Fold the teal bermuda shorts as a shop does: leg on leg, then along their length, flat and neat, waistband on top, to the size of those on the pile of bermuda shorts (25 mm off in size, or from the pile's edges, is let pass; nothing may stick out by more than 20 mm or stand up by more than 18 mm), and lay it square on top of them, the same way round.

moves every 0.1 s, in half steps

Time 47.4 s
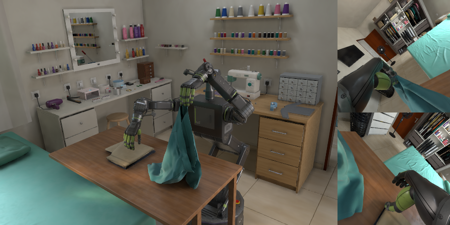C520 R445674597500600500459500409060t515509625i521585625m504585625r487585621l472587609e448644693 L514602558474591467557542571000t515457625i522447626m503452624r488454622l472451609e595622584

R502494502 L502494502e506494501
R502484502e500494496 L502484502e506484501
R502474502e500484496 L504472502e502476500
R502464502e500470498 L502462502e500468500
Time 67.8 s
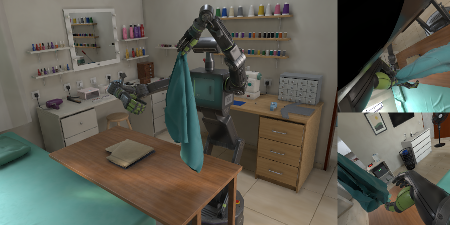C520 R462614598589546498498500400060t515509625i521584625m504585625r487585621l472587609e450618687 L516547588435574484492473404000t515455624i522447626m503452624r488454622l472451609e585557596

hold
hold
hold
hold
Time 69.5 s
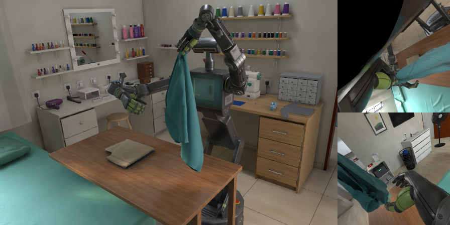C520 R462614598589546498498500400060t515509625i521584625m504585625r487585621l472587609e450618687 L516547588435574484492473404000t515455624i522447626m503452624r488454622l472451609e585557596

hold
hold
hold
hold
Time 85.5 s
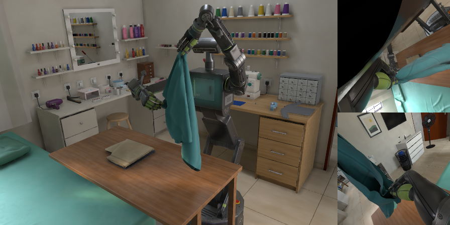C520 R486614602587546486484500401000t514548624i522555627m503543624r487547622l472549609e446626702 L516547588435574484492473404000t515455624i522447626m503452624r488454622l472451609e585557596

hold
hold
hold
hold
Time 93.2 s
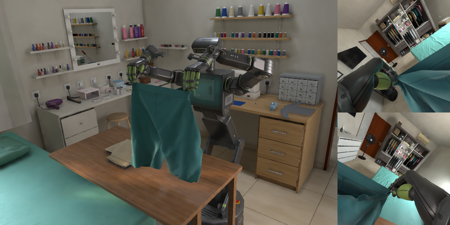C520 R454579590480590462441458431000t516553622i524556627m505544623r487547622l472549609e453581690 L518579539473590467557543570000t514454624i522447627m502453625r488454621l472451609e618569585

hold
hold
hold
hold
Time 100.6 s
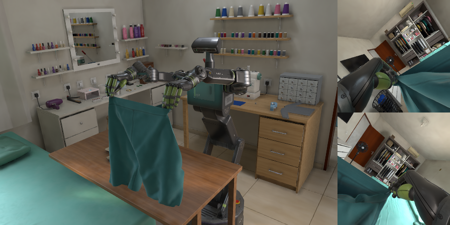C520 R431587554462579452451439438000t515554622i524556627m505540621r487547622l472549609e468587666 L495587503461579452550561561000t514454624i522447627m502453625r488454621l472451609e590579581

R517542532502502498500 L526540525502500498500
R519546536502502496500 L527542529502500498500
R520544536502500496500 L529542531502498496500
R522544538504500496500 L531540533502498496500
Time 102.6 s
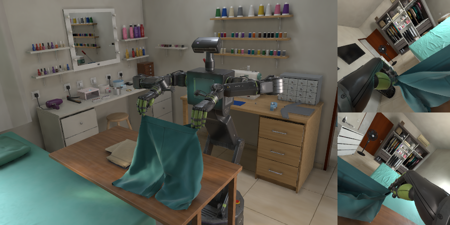C520 R463627593472589465444455430000t515554622i524556627m505540621r487547622l472549609e447603692 L527627543471589466556545570000t514454624i522447627m502453625r488454621l472451609e632591580

R528540541509500495500 L532540537507498493500
R528542541509500495500 L533540535505498492500
R526540541507502495500 L531540535505500492500
R526544541507502495500 L531544535507500493500
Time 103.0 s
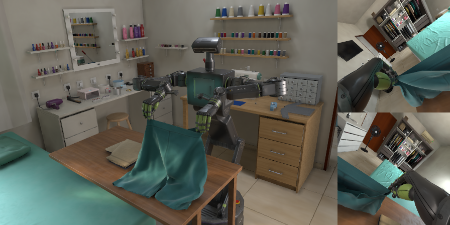C520 R469635601475592469443461428000t515554622i524556627m505540621r487547622l472549609e446607694 L533635550475592469558539571000t514454624i522447627m502453625r488454621l472451609e637594582

R526544539507500495500 L531542535507500495500
R526544539507500493500 L531544535507500495500
R524544539507500493500 L531544533507500493500
R524546539509502495500 L529544533507498493500
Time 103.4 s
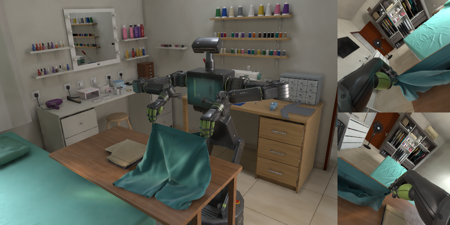C520 R475645608479594473441466426000t515554622i524556627m505540621r487547622l472549609e446611696 L539645558478594474559534573000t514454624i522447627m502452625r488454621l472451609e641598583

R526546539509502495500 L529544533507498493500
R526546539507500495500 L531546533507500493500
R524546539507500495500 L531546535507500495500
R524546539507500495500 L531546535505500494500e514510505
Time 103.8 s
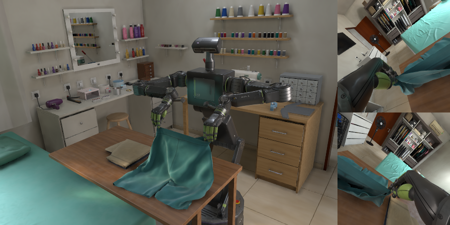C520 R480654616483596477440472425000t515554622i524556627m505540621r487547622l472549609e446615696 L544655565481596479560528575000t514454624i522447627m502452625r488454621l472451609e644602584

R526546537507500495500 L529544533505500492500
R524546537509500495500 L529544533507500493500
R526548539509502495500 L529546533507498493500
R526546539507502495500 L529544533505498494500
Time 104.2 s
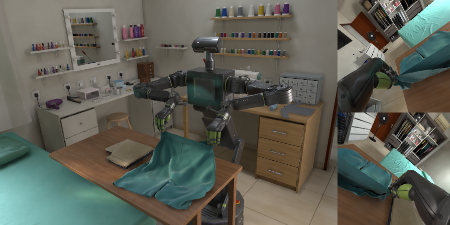C520 R486664623486597482439477424000t515554622i524556627m505540621r487547622l472549609e446620697 L550664572485597483561523576000t514454624i522447627m502452625r488454621l472451609e646604585

R526546539507500495500 L531546533505500494500
R524546539507500495500 L531546533505500494500
R524546539506500497500 L529546533505500494500
R524546537506500497500t506532479 L529546533507500493500
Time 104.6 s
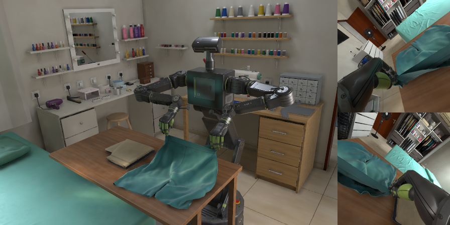C520 R491673629489598485439482423000t515554622i524556627m505540621r487547622l472549609e447626697 L555673578487598486562519576000t514454624i522447627m502452625r488454621l472451609e648608586

R526548537507500495500 L529546533507500493500
R526548539507500495500 L529546533505498494500
R526546539507500495500e506522499 L531546533505498494500
R526546537e503512492 L531546533505500494500
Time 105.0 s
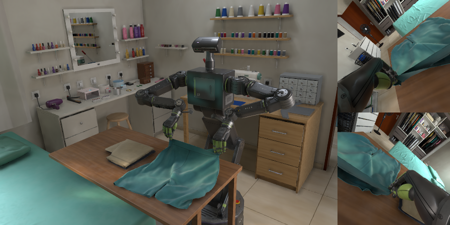C520 R497684637492599490438487422000t515554622i524556627m505540621r487547622l472549609e449632697 L561684586491599490562513577000t514454624i522447627m502452625r488454621l472451609e649611587

R524546537506500497500e505504486 L529546531505500494500e507526507
R524546537507502495500e506502484 L529546531505500492500e506526505
R524548537507502495500e508502481 L529548531505500492500e500520502
R526548537507500495500e509494471 L529548533505500494500e500520502
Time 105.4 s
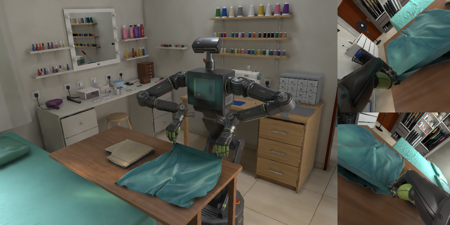C520 R503694643495600493437492422000t515554622i524556627m505540621r487547622l472549609e451633694 L567694593494600494563508578000t514454624i522447627m502452625r488454621l472451609e650616588

R524546537507500495500e512484461 L529546533505500494500e502524504
R522546536506500497500e515482455 L529546531505500494500e502524504
R523542532506500497500e519486454 L527542527505500494500
R519536528506500497500e518492462 L524536524505500494500
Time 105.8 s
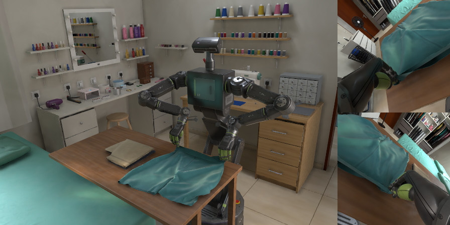C520 R508704650498600497438496422000t515555622i524556627m505540621r487547622l472549609e454630684 L572703599497600498563504578000t514454624i522447627m502452625r488454621l472451609e650620589

R514530525504500496500e515496471 L518530520
R510522521e512498479 L515522516502500496500
R506514517e505498486 L511514511
hold
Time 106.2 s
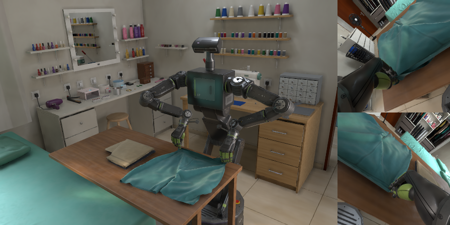C520 R510708653500600498438498422000t515555622i524556627m505540621r487547622l472549609e457630679 L574708602498600500563501578000t514454624i522447627m502452625r488454621l472451609e649623588

L506502503
hold
R499500506502502498500
hold
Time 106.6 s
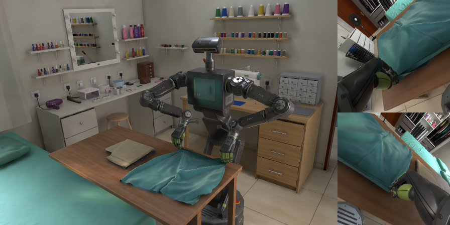C520 R511709653500600499437499422000t515555622i524556627m505540621r487547622l472549609e457630679 L574709603498600500563501578000t514454624i522447627m502452625r488454621l472451609e649623589

R499500508502500500500
hold
R501504508 L504504502
R503506508e505500492 L506508503
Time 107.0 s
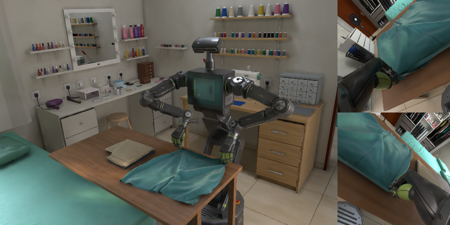C520 R511709653500600499438499422000t515555622i524556627m505540621r487547622l472549609e457630679 L574709603498600500563501578000t514454624i522447627m502452625r488454621l472451609e649623588

R503510508e507498487 L508510505
R505510507e510498485 L508512505
R505510509e509500489 L506512505e502512504
R503508508e507500491 L506510505e503512506
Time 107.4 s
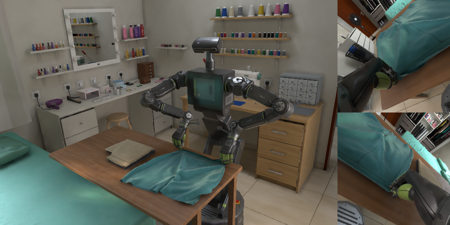C520 R512711654500600499438499422000t515555622i524556627m505540621r487547622l472549609e459630676 L575711603498600500563501578000t514454624i522447627m502452625r488454621l472451609e649624589

Le504506504
hold
R499500506
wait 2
R501500508t505530481i495472487m500498499r500501500l500501501
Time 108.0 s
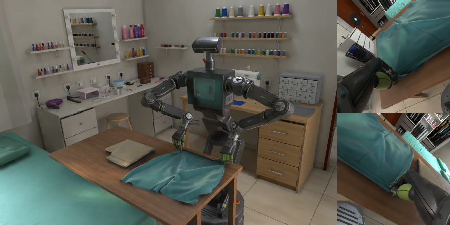C520 R512712654500600499438499422000t515555622i524556627m505540621r487547622l472549609e460630675 L575712603498600500563501578000t514454624i522447627m502452625r488454621l472451609e649625589

R501498508t503511493i496486494m499510503r499510501l497509502
R501498508t500479503i498506499m499524505r499525502l498523502
R501498508t501465503i499520499m499538507r500524500l500525500
R501498508t501461504i499516498m499533506l503522498
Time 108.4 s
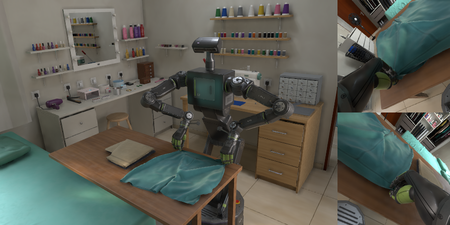C520 R512712654500600499438499422017t516535624i522568627m504565626r487570623l471572611e460630675 L575712603498600500563501578000t514454623i522447627m502452625r488454621l472451609e650625589

R501498508t499465501i498517498r501510498l503509499
Rt499487500i499507499m500507499l501506499 L502500504500500498500
Rt499497500i499503500
Rr500502500
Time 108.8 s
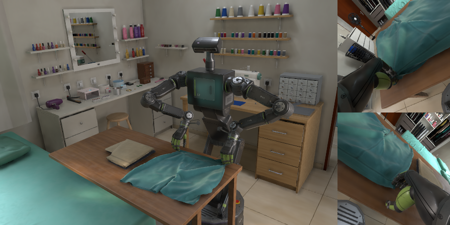C520 R512711655500600499438499422047t515515624i521578625m504578625r487578621l472580609e460630675 L576712603499600500563501578000t514454623i522447627m502452625r488454621l472451609e649625589

L500498502
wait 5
R498492502
R498484504
R495474506
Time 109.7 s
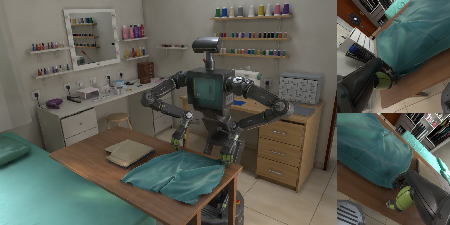C520 R512710655500600500438499422047t515516624i521578625m504578625r487578621l472581609e460629676 L576712603499600500563501578000t514454623i522447627m502452625r488454621l472451609e649625589

R493466509
R489462511
R485464511
R479468512
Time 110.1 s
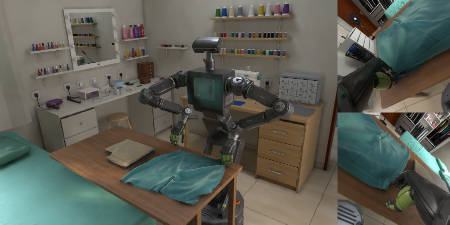C520 R510703656500600499438499422047t515516624i521578625m504578625r487578621l472581609e457623678 L576712603499600500563501578000t514454623i522447627m502452625r488454621l472451609e649625589

R475470514
R468474515
R469482513
R479490508
